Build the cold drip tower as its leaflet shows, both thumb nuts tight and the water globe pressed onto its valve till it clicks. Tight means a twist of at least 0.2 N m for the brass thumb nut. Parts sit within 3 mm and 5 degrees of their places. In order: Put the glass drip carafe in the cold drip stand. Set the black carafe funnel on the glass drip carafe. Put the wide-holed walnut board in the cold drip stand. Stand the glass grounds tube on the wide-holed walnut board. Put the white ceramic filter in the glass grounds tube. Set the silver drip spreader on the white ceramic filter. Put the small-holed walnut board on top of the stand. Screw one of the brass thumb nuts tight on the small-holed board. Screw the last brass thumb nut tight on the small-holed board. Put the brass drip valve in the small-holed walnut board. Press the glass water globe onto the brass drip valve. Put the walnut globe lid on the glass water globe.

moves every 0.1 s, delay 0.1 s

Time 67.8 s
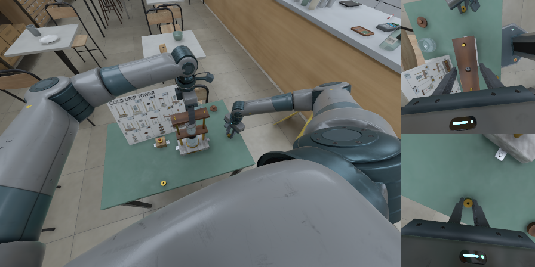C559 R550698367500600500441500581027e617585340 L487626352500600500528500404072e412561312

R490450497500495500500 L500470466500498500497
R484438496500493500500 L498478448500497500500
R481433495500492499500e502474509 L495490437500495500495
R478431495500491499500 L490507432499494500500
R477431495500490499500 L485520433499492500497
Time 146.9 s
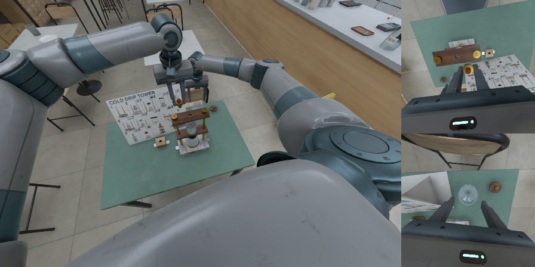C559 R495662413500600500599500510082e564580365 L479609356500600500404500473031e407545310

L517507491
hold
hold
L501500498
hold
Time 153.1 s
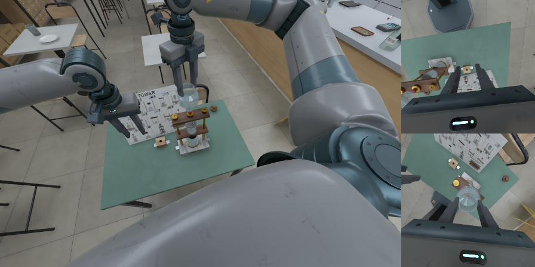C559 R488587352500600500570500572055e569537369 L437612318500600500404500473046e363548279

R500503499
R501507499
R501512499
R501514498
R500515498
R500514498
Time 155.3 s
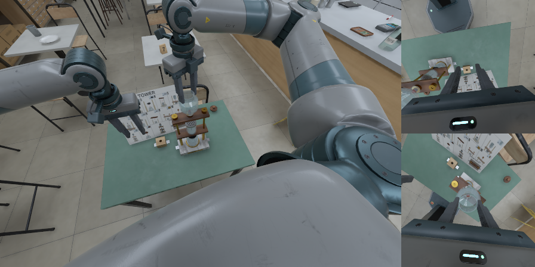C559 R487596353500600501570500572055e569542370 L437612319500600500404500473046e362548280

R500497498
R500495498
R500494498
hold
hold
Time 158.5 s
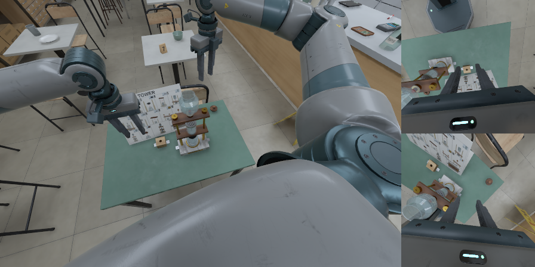C559 R507600391500600499569501572050e587545365 L437611319500600500404500473046e362548279

R521561540e503526498
R519563538e499525499
R518565535
R517567532
R515569529
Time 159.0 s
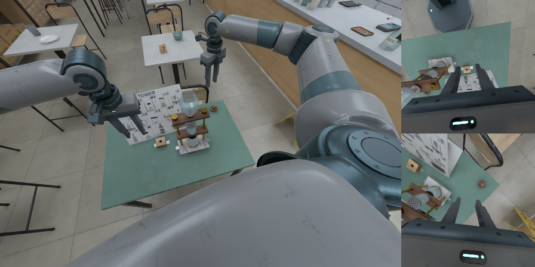C559 R516624407500600498570501572046e589555364 L437612319500600500404500473046e362548279

R514570527
R512571525
R512572523
R511573521
R510573520
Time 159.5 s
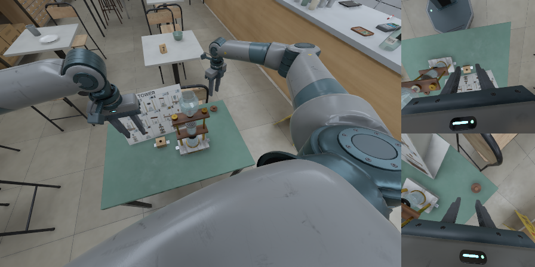C559 R522652419500600498570501572046e584567364 L437612318500600500404500473046e362548279

R508571518
R507566515
R505556511
R503543508
R501527504
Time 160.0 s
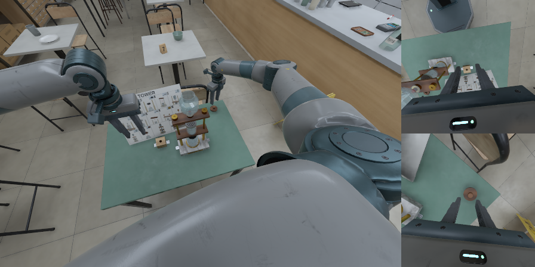C559 R526679426500600498570501572046e574581363 L437612318500600500404500473046e362548279

hold
hold
hold
hold
hold
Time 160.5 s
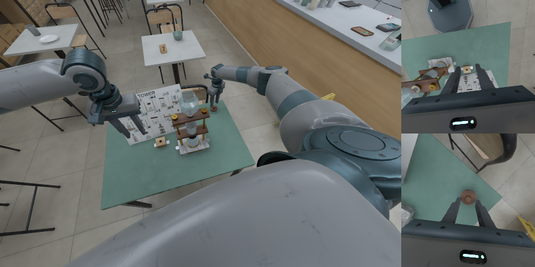C559 R526686427500600499569500572046e571585362 L437612318500600500404500473046e362548279

R500503499
R500507499
R500515499
R500521499
R499522499
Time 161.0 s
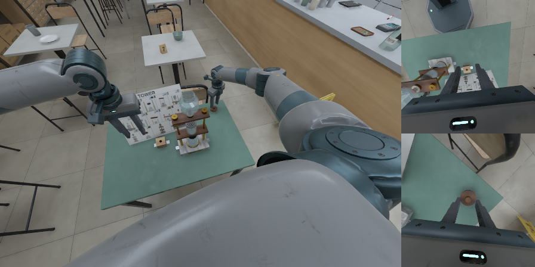C559 R526689427500600499570500572046e569586362 L437612318500600500404500473046e362548279

R499518498
hold
R500504498
hold
R500499499501500500461
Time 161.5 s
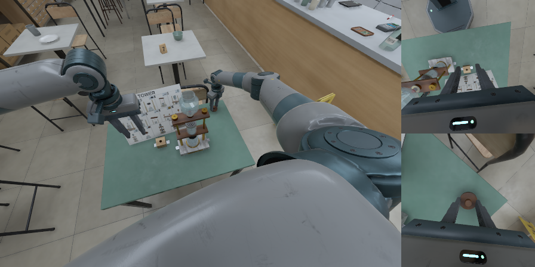C559 R526695427500600499569500572046e565590361 L437612318500600500404500473046e363548279

hold
hold
hold
R500497498
R500490498
R499480496
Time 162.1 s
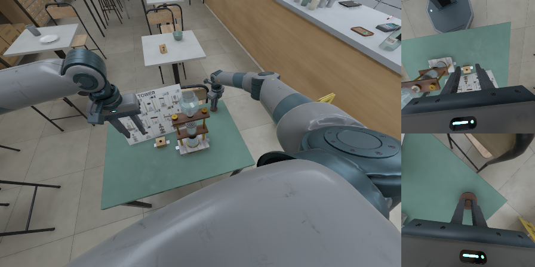C559 R526695427500600500569500572020e566590361 L437612318500600500404500473046e363548279

R496462491
R493447484
R490436477
R488430472e531462505
R486429469
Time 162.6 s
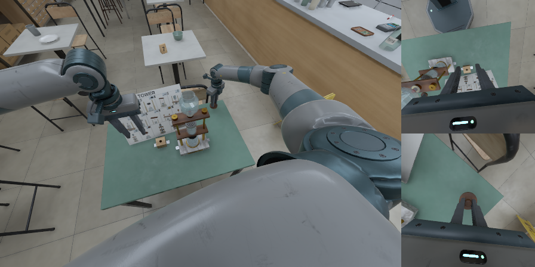C559 R524681424500600501569499572020e576582362 L437612318500600500404500473046e362548279

R485429468
R485430466
R485430466
R484430465
R483430464
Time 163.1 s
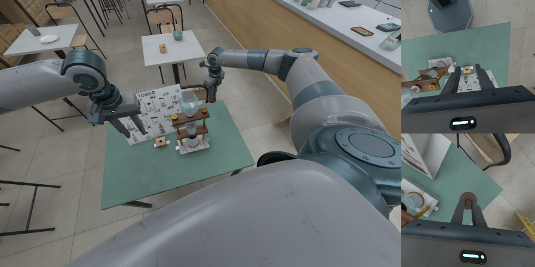C559 R519654412500600501569499572020e587568363 L437612318500600500404500473046e362548279

R483431463
R482431462
R482433461
R481433460e493471505
R481434460e492469505
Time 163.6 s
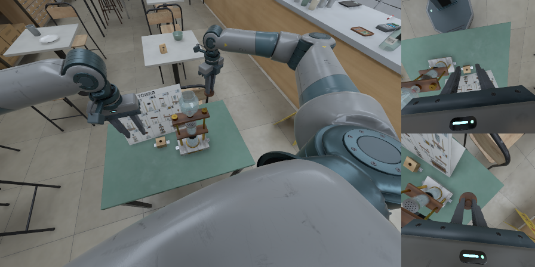C559 R512628399500600501569499572020e590557363 L437612319500600500404500473046e362548279

R480434459
R480436457
R479437455
R478438453
R476440451
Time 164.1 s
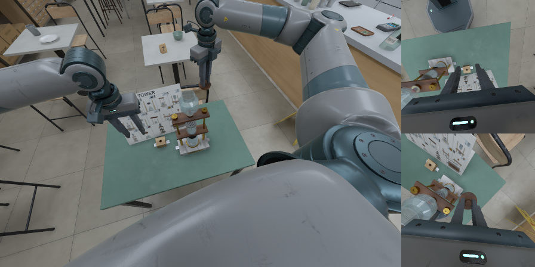C559 R505603383500600501570499572020e587545365 L437611319500600500404500473046e362548279

R475444448
R473449445e470464505
R472460441e469460503
R472473441e467464502
R477490451
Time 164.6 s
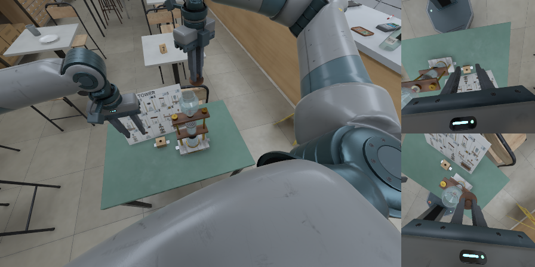C559 R495583364500600501570499572020e578533367 L437612319500600500404500473046e363548279

R484502466
R491506481
hold
hold
hold
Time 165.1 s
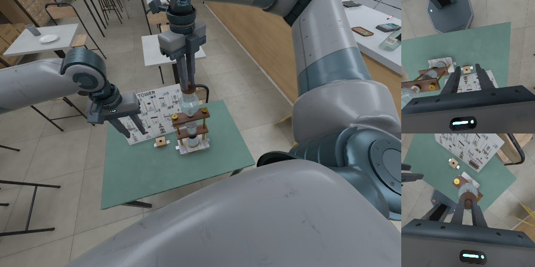C559 R489581351500600500569500572020e571527367 L437612319500600500404500473046e363548279

hold
hold
R498505500
R497511502
R497516502
R498517501
